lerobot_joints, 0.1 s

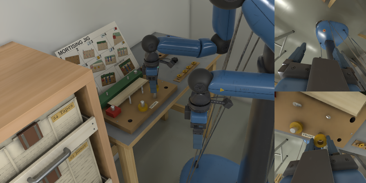R joints -22 -8 115 0 -106 17, 356 -102 887, 0 0 -100, 9 -100 0, 42. L joints 0 -51 145 0 -94 0, 139 216 925, 0 0 -100, 0 -100 0, 94. Torso joints 756. Base. Camera 126 881 1596, 25 -77 -58, -97 -23 -11
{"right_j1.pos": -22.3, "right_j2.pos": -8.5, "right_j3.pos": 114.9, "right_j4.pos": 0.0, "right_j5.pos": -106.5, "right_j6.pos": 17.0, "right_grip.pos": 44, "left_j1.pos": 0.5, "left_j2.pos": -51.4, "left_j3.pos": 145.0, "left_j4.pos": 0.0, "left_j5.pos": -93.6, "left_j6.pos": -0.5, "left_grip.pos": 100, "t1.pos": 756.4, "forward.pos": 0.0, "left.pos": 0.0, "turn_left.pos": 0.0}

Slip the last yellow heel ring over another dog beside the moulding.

{"right_j1.pos": -22.3, "right_j2.pos": -8.6, "right_j3.pos": 114.0, "right_j4.pos": 0.0, "right_j5.pos": -105.5, "right_j6.pos": 17.0, "right_grip.pos": 35, "left_j1.pos": 0.6, "left_j2.pos": -51.4, "left_j3.pos": 145.0, "left_j4.pos": 0.0, "left_j5.pos": -93.6, "left_j6.pos": -0.6, "left_grip.pos": 100, "t1.pos": 756.4, "forward.pos": 0.0, "left.pos": -0.1, "turn_left.pos": 0.0}
